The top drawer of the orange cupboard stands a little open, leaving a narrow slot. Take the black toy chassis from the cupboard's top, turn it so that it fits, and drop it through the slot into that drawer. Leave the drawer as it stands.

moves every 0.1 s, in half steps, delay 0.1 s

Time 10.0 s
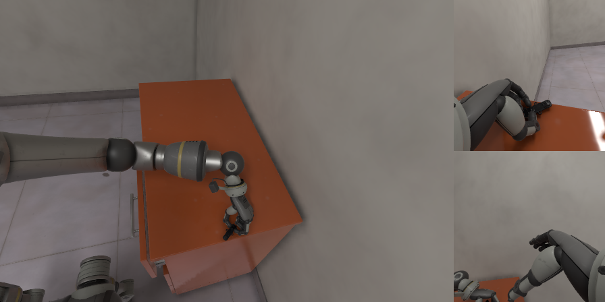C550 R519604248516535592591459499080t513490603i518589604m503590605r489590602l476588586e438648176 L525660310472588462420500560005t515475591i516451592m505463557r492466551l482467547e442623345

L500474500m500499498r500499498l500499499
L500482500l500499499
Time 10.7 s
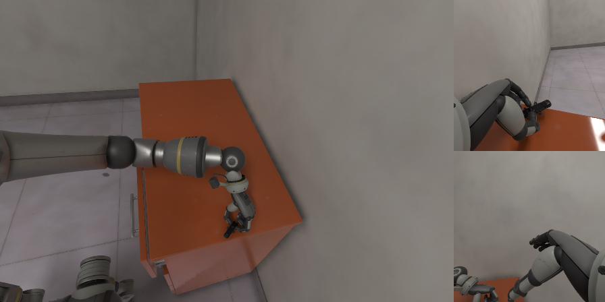C550 R519604248516535592591459499080t513490603i518589604m503590605r489590602l476588586e438648176 L525656310472588462420500560006t515475591i515451592m505463555r492466549l482466545e442621346

L487482500517508477500e472494524
L478482501519510472500
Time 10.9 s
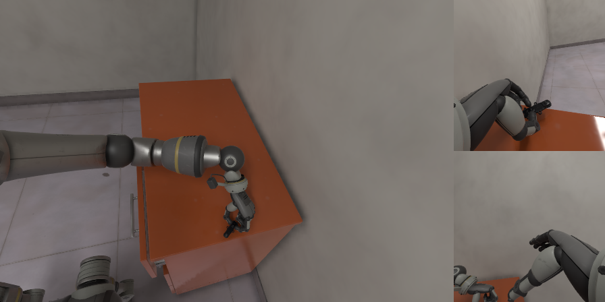C550 R519604248516535592591459499080t513490603i518589604m503590605r489590602l476588586e438648176 L524654310476591467421502562006t515475591i515451592m505463555r492466549l482466545e441621347

L467482502520512469500
L460484501521512471500
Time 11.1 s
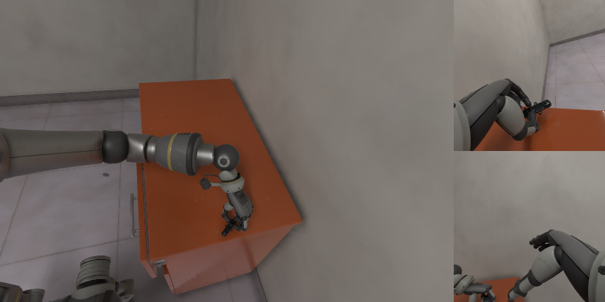C550 R519604248516535592591459499080t513490603i518589604m503590605r489590602l476588586e438648176 L522652311485595474424505565006t515475591i515451592m505463555r492466549l482466545e436621350

L454484504521512471500
L448488505521512471500
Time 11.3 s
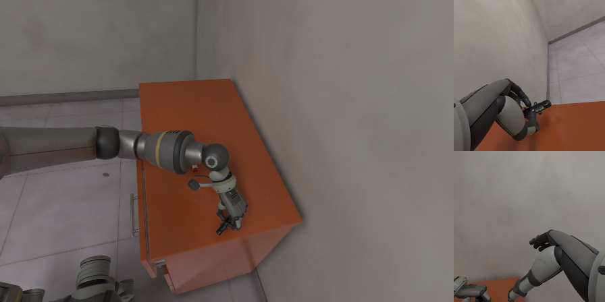C550 R519604248516535592591459500080t513490603i518589604m503590605r489590602l476588586e438648176 L518651311495598483428508569006t515475591i515451592m505463555r492466549l482466545e430621354

L442492506521510471500
L438494506519510472500
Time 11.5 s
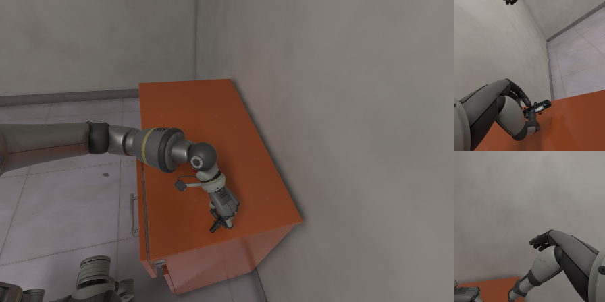C550 R519604248516535592591459500080t513490603i518589604m503590605r489590602l476588586e438648176 L513649312506599491432511573006t515475591i515451592m505463555r492466549l482466545e423620357

L433494506519512472500
L431496507521512471500
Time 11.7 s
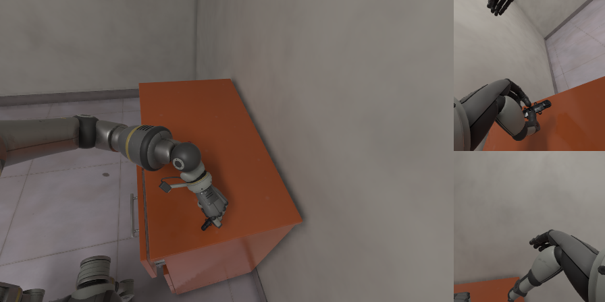C550 R519604248516535592591459500080t513490603i518589604m503590605r489590602l476588586e438648176 L507649313516599498436512576006t515475591i515451592m505463555r492466549l482466545e415618361

L429498506521510471500
L429500506521510471500
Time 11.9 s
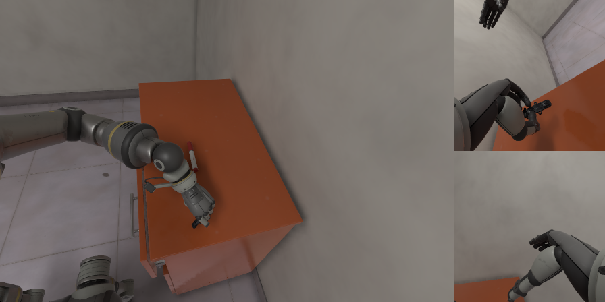C550 R519604249516535592591459500080t513490603i518589604m503590605r489590602l476588586e438648176 L500648314527596504441513580006t515475591i515451592m505463555r492466549l482466545e405615364

L429502506521512471500
L429504506521512471500
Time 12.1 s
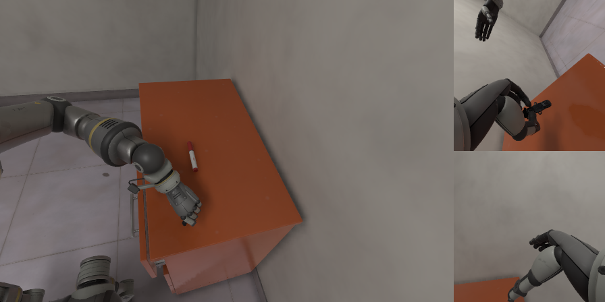C550 R519604248516535592591459500080t513490603i518589604m503590605r489590602l476588586e438648176 L492648315538592511445513583006t515475591i515451592m505463555r492466549l482466545e396610367

L431506507521510471500
L435506505519510472500
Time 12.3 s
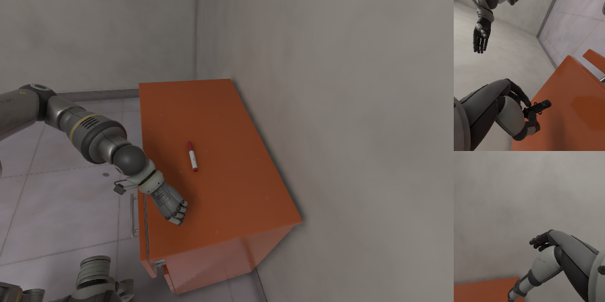C550 R519604249516535592591459500080t513490603i518589604m503590605r489590602l476588586e438648176 L485648316549586516451512586006t515475591i515451592m505463555r492466549l482466545e387603369

L442506501518512474500
L448508500516510475500
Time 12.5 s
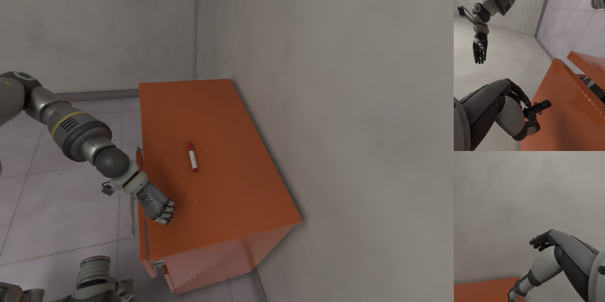C550 R519604248516535592591459500080t513490603i518589604m503590605r489590602l476588586e438648176 L478648317559579520455511589006t515475591i515451592m505463555r492466549l482466545e380596370

L451510501516510475500
L449512502520510474500
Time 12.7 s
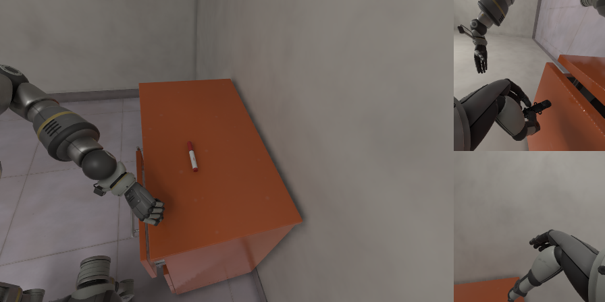C550 R519604248516535592591459500080t513490603i518589604m503590605r489590602l476588586e438648176 L473648317567571522460509591006t515475591i515451592m505463555r492466549l482466545e373594369

L452512503522510473500
L455514501521510471500
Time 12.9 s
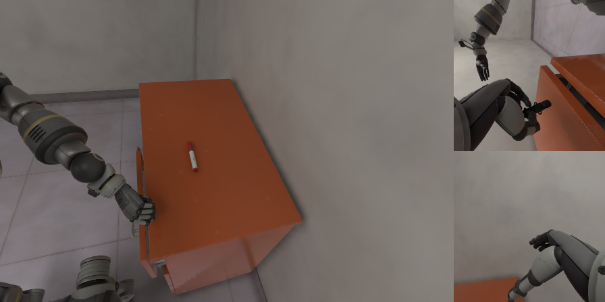C550 R519604249516535592591459500080t513490603i518589604m503590605r489590602l476588586e438648176 L467649317574563524465506593006t515475591i515451592m505463555r492466549l482466545e365594365

L466514500520510474500
L478510498516508478500
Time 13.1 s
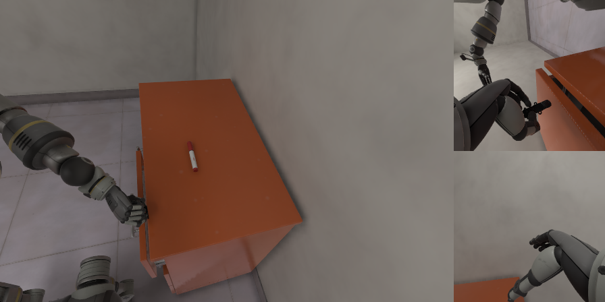C550 R519604248516535592591459500080t513490603i518589604m503590605r489590602l476588586e438648176 L463650317582552525469503595006t515475591i515451592m505463555r492466549l482466545e356595359

L488506499510504485500
hold
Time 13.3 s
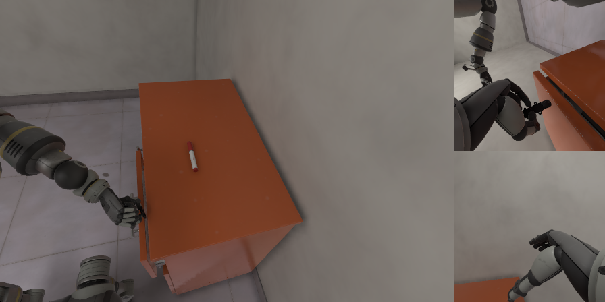C550 R519604248516535592591459500080t513490603i518589604m503590605r489590602l476588586e438648176 L460651317587543526472499596006t515475591i515451592m505463555r492466549l482466545e351597355

hold
hold
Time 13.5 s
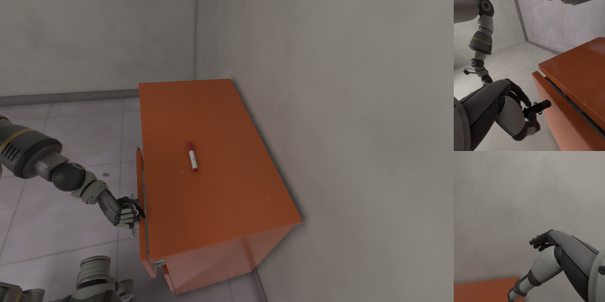C550 R519604248516535592591459500080t513490603i518589604m503590605r489590602l476588586e438648176 L460651317588540526472498596006t515475591i515451592m505463555r492466549l482466545e350598353

hold
L501510502500502496500
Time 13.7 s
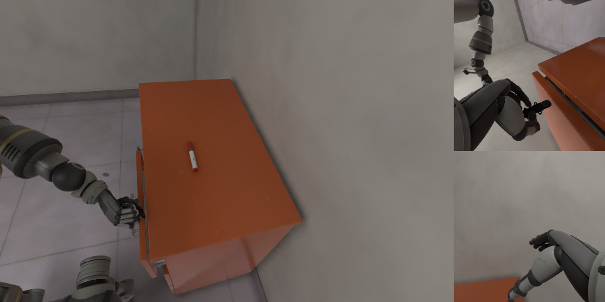C550 R519604249516535592591459500080t513490603i518589604m503590605r489590602l476588586e438648176 L460651317588540526472498596006t515475591i515451592m505463555r492466549l482466545e350598353

L499520503502504490500
L499524503503502489500
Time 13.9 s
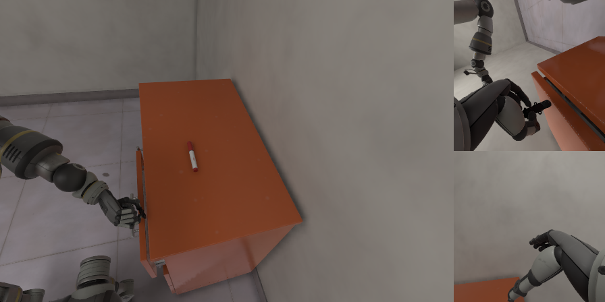C550 R519604248516535592591459499080t513490603i518589604m503590605r489590602l476588586e438648176 L460652317589538525473498596006t515475591i515451592m505463555r492466549l482466545e350599352

L501522502502500490500
L502522499
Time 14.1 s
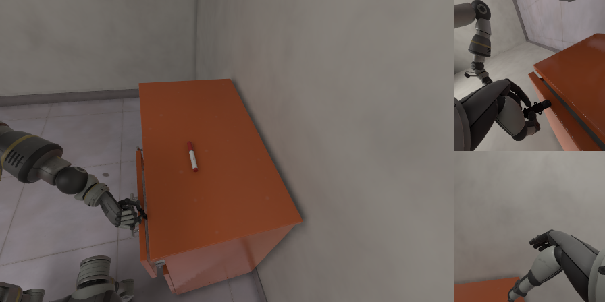C550 R519604248516535592591459499080t513490603i518589604m503590605r489590602l476588586e438648176 L460655318590534525474498596006t515475591i515451592m505463555r492466549l482466545e349601350

L504520500
L504520500
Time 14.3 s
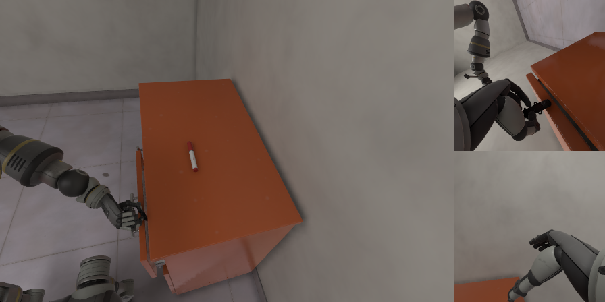C550 R519604248516535592591459499080t513490603i518589604m503590605r489590602l476588586e438648176 L460657317591533525474499596006t515475591i515451592m505463555r492466549l482466545e348604348

L503520501
L503518501500500504500
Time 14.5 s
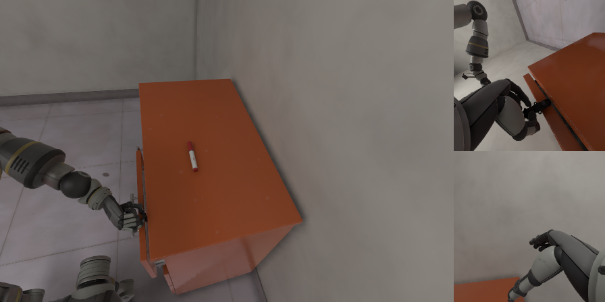C550 R519604248516535592591459500080t513490603i518589604m503590605r489590602l476588586e438648176 L461659318591533525474499596006t515475591i515451592m505463555r492466549l482466545e349606348

L504516503499500507500
L505518502498500513500
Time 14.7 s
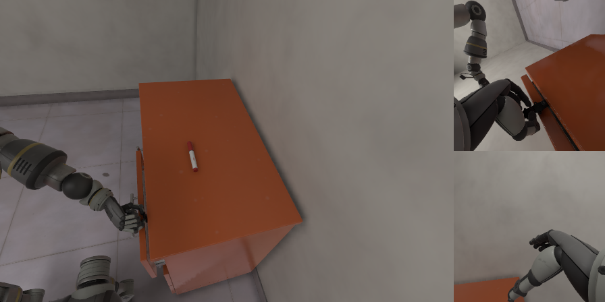C550 R519604248516535592591459499080t513490603i518589604m503590605r489590602l476588586e438648176 L461661318590535525474498596006t515475591i515451592m505463555r492466549l482466545e350606348

L505516502495500516500
L505514502493500517500
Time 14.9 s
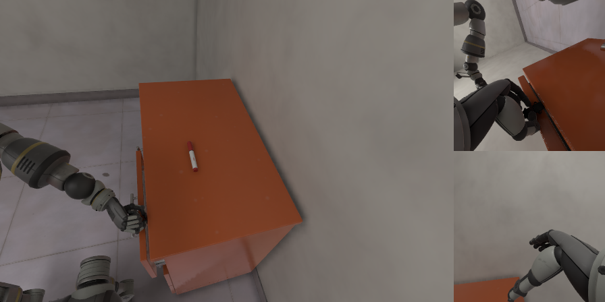C550 R519604248516535592591459499080t513490603i518589604m503590605r489590602l476588586e438648176 L461663318588539525474498596006t515475591i515451592m505463555r492466549l482466545e352606350

L505512502495500516500m500500501r500499500
L505508502497500511500i501505498
